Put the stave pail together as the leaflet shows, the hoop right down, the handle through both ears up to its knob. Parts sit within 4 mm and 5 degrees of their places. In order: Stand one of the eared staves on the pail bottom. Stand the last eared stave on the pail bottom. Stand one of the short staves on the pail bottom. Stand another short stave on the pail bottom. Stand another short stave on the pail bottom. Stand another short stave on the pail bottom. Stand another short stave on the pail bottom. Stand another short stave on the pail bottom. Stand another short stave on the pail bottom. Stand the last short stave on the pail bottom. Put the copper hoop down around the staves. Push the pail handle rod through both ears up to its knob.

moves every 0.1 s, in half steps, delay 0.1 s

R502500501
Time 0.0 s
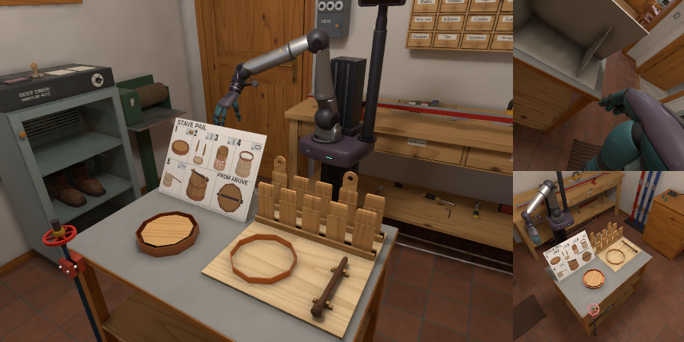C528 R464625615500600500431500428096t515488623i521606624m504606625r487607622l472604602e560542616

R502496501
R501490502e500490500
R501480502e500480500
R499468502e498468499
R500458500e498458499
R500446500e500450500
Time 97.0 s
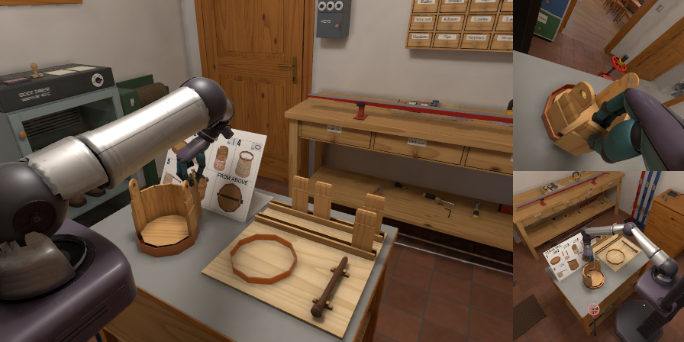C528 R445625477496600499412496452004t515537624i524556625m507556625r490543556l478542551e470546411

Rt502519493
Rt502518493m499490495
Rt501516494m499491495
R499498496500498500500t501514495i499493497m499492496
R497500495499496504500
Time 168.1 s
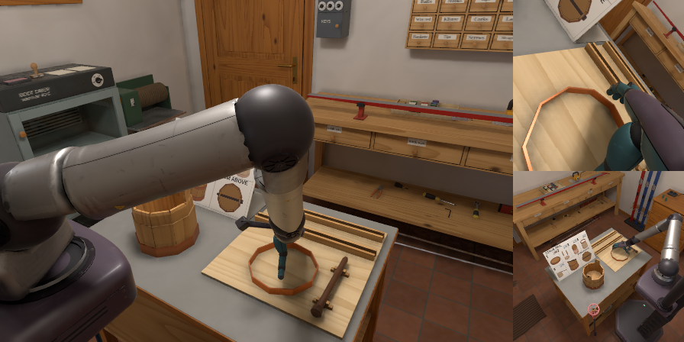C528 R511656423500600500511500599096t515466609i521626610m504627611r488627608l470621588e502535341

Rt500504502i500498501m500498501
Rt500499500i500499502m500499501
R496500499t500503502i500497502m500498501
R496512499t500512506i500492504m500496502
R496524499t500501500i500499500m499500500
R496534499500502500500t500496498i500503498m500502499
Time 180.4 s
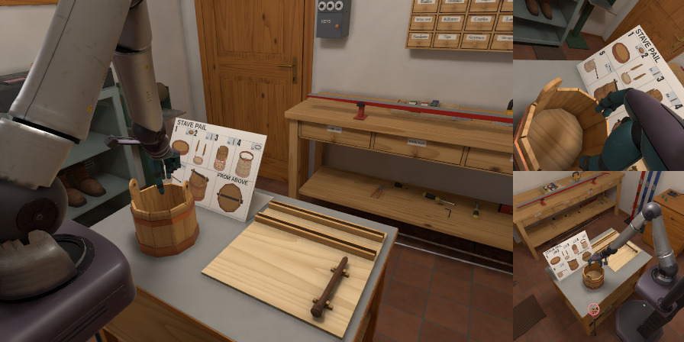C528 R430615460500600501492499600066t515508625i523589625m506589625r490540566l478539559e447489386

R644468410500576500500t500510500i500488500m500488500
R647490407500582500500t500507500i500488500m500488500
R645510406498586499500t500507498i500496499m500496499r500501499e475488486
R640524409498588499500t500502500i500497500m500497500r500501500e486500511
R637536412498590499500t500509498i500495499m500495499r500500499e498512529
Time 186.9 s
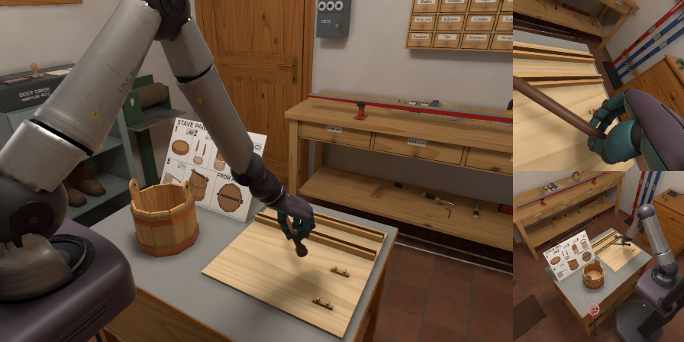C528 R517634422499600500596501526010t515535624i523560625m506560625r490543556l478542551e461502392

R432464586502410501500
R432466588502410501500
R427468591504410501500
R422468591504412501500
R412466590504414501500
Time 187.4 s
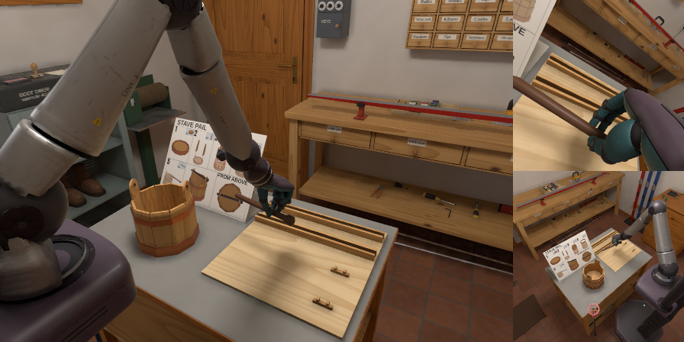C528 R504627440499600499563501577010t515535624i523560625m506560625r490543556l478542551e469498379

R404466588502420501500
R407472572502434501500
R417478552502452501500
R443486529502470501500
hold
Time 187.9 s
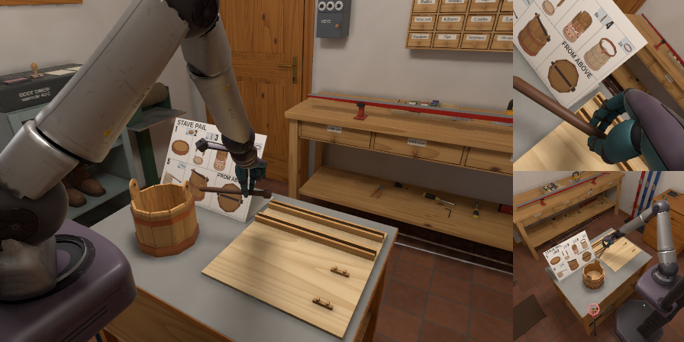C528 R486622456499600499518501598010t515535624i523560625m506560625r490543556l478542551e474501374

hold
hold
hold
R498500499t501520493
R494500498
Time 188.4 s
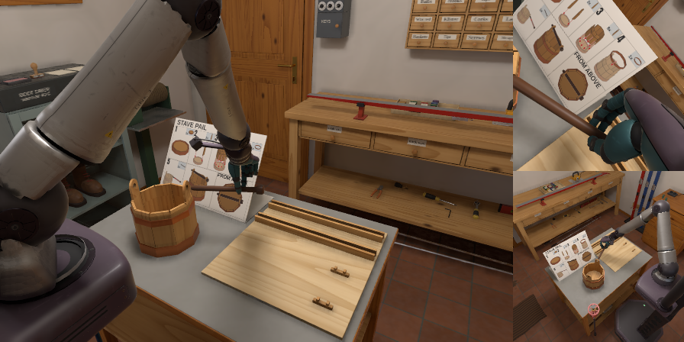C528 R483621458499600499511501599010t515535624i523560625m506560625r490543556l478542551e475501374

R490500499501500502500
R485500500
R485498500
R484498499
R484498499
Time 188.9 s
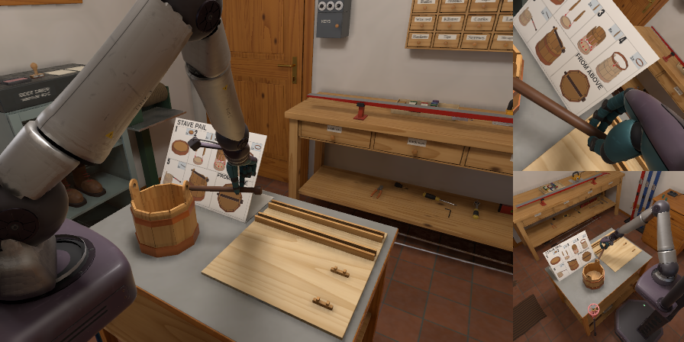C528 R481621458498600500511500599010t514535624i523560625m506560625r490543556l478542551e475501374

R484498499
R483498501
R483498501
R484498499
R486498498
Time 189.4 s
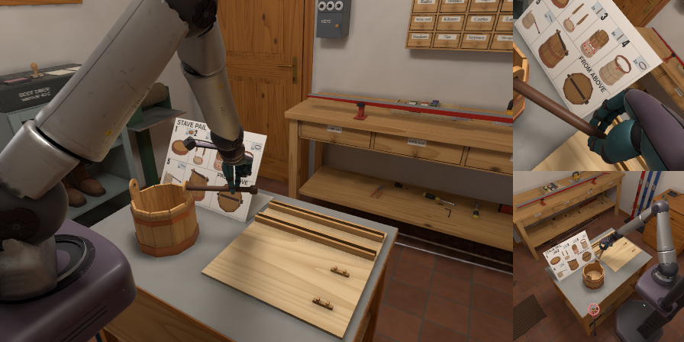C528 R478621458498600500511500599010t514535624i523560625m506560625r490543556l478542551e473500376

hold
hold
hold
R479498500
R460498502501500498500
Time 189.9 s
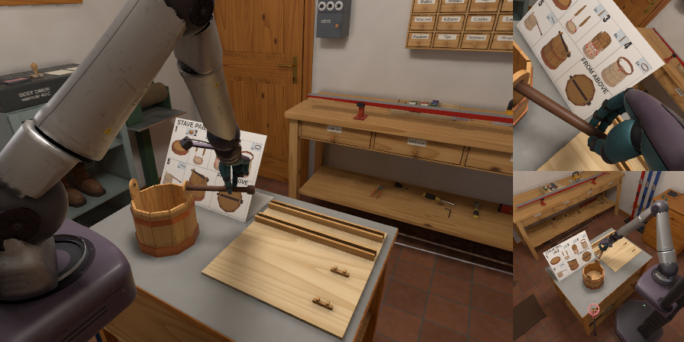C528 R476621458498600500511500599010t514535624i523560625m506560625r490543556l478542551e472500376

R440498505
R429498506
R425500505
R424500504
R424498504
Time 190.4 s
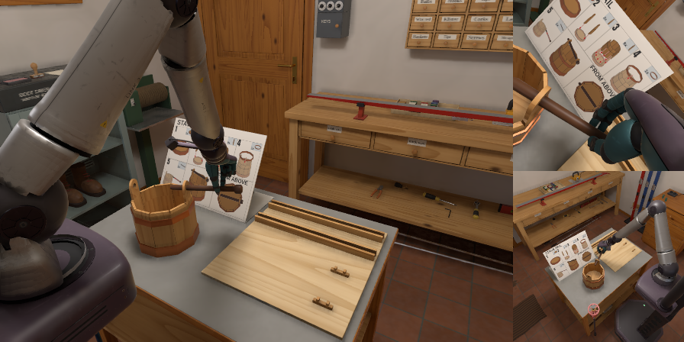C528 R465621460498600500511500599010t514535624i523560625m506560625r490543556l478542551e465497381

R424498504
R427498505
R436500504
R456500501
hold
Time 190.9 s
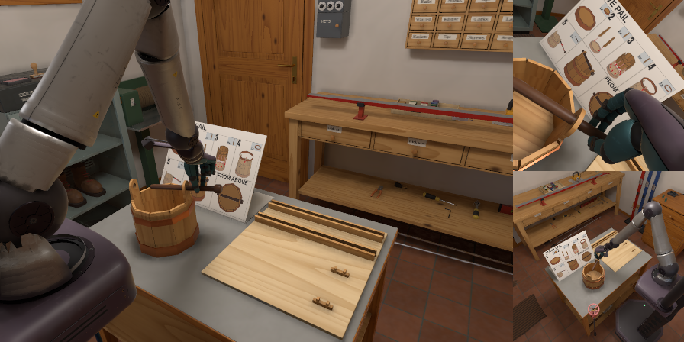C528 R451621461498600500511500599010t514535624i523560625m506560625r490543556l478542551e455494388

hold
R499498498
hold
hold
Rt501510497i499495499m500495498
Rt501500500i500500501m500499500
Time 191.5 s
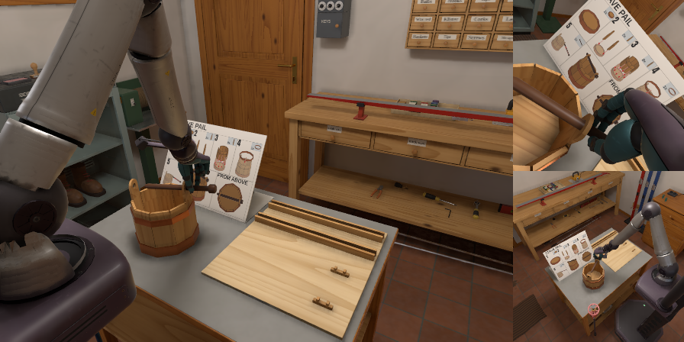C528 R448621462498600500511500599010t514535624i523560625m506560625r490543556l478542551e452494389

Rt500498500i500502500m500502500
Rt500496500i500504500m500504500
Rt500494499i500507499m500507499r500499502l500499501
Rt500494500i500505500m500505500r500500504l501497503
Rr500499504l500499504
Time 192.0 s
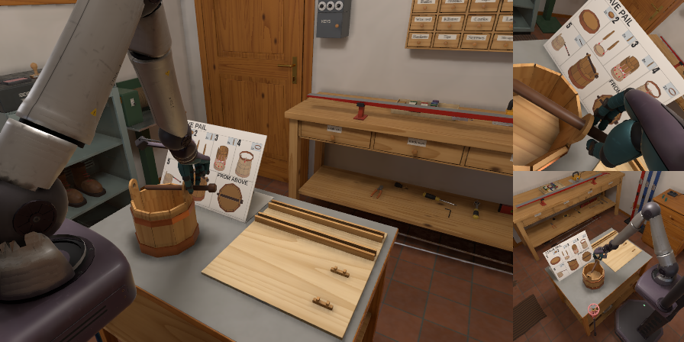C528 R448621462498600500511500599022t514529624i523566625m506566625r490543557l478541552e452494389

Rr500497504l500499503
Rt501500500m501500500r500497504l500501504
Rr500499505
hold
Rr500500502l500500501
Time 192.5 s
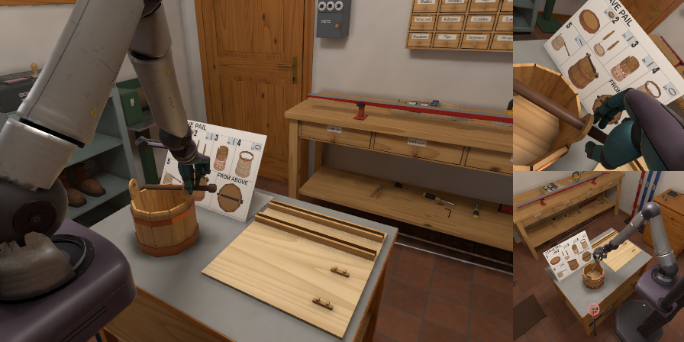C528 R448621462498600500511500599026t515526624i523567625m507567625r490540564l478541557e452494389

Rr500500501
hold
Rl501499501
hold
hold
Rl500499501
hold
R501498496
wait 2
R499470498t500498500i500502500m500502500
R492444498
R468432501
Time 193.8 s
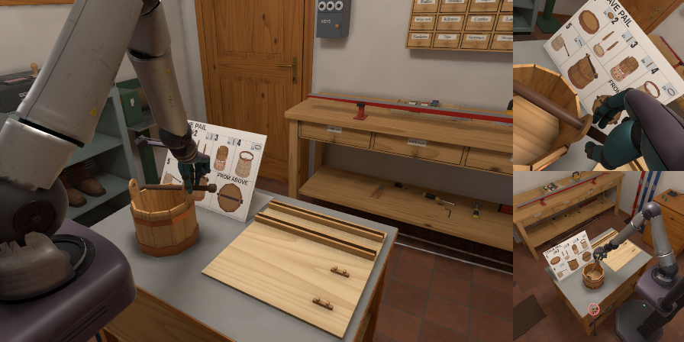C528 R448619462499600500511500599028t515525624i523568625m507568625r490540566l478539560e452493388

R443438504
R419460507499500498500
R405482509
R408504508
R421516505
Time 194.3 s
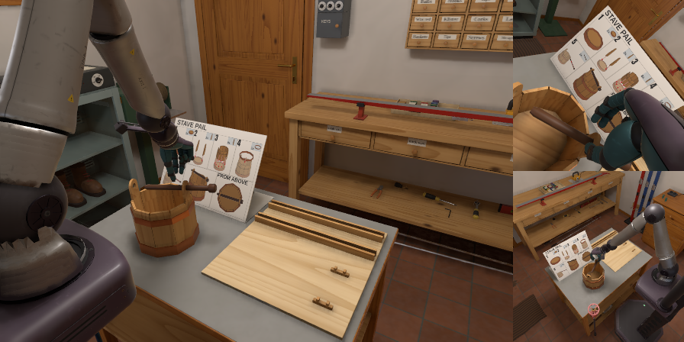C528 R435611463499600500511501599030t515524624i523569625m507569625r490540566l478539560e436486386

R448516501
hold
hold
hold
hold
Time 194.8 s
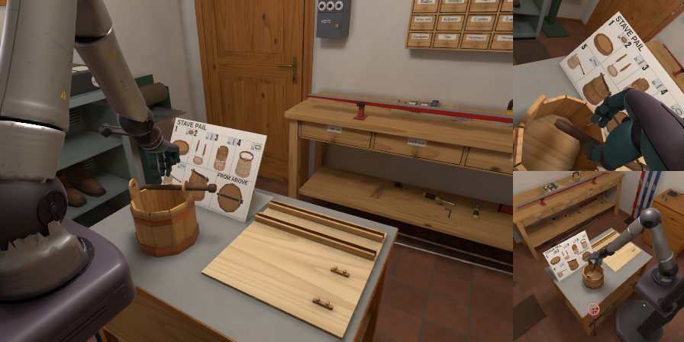C528 R427613464500600499511501599030t515524624i523569625m507569625r490540566l478539560e427486390

hold
R499530498501498498500t500502500i500499500m500499500
R499554496502496499500t501506499i500497499m500497499r500500498l501501498e542534542
R499554496t500510500i500489500m500489500r500500501l501500500e544536541
Rt500502500i500499500m500499500r500501500
R499512496t500505499i500497499m499498499r500501498l500500498
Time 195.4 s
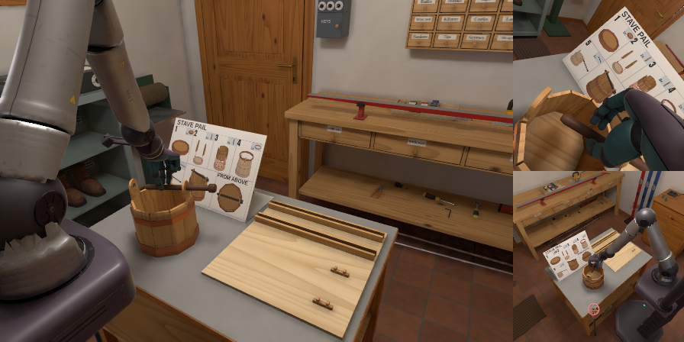C528 R426620464500600500510500600016t515531624i523563625m507563625r490540566l479539559e431490394

Rt500502500i500495500m500495500r500500501l500501500
Ri500497501m500496501r500499501l500500501
Rt500497501i500496501m500496501
Rt500502499i500500499m500500499
Rt501507498i500498498m500498498r500500497l500500498
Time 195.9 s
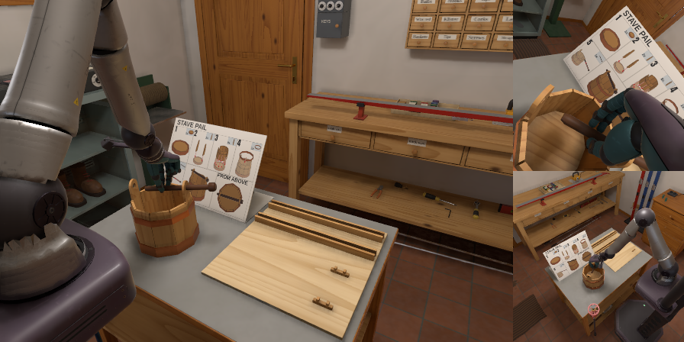C528 R426621464500600500510500600014t515531624i524560626m506560626r490540566l479539560e432491395

Rm500499499l501500497
Ri499497499m500498499r500500497
Rm500497499r500500497l501501497
Rt500505499r500500497
Rr500500497l500500498
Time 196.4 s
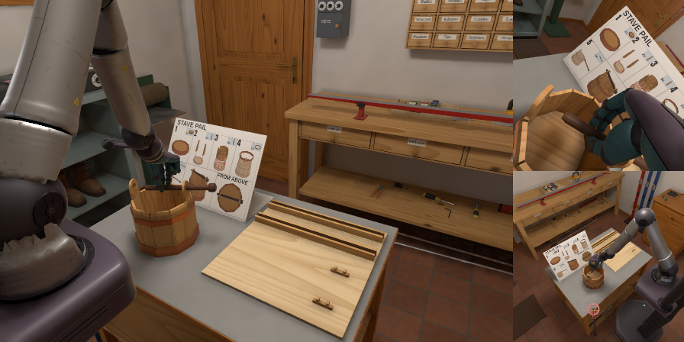C528 R426621464500600500510500600012t515533624i523560625m507560625r490540562l479540556e432491395

Rr500501497l500500498
hold
hold
R499498498t501506498r499501499l500501499
R496496501501502504500
R491494502500504506500
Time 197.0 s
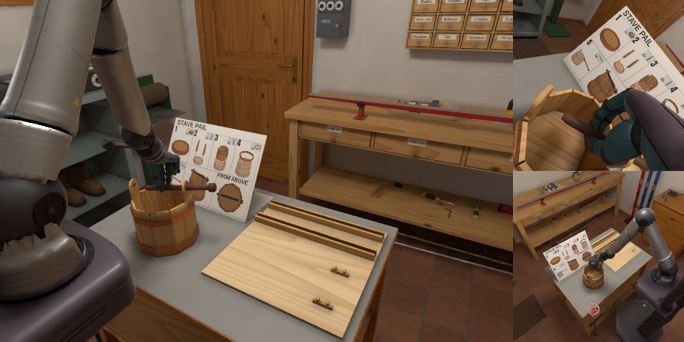C528 R426621464500600500510500600012t515533624i523560625m507560625r490541558l479540553e432491395

R489494503
R487496500
R485498500500502500500
R486498498
R484498499
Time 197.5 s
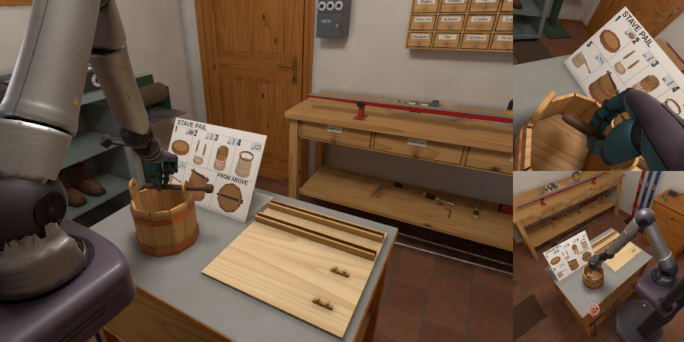C528 R424621465498600500512500599012t515533624i523560625m507560625r490541558l478541553e431491395

R486498498
R485498500
R486498498
R484498499
R484498497
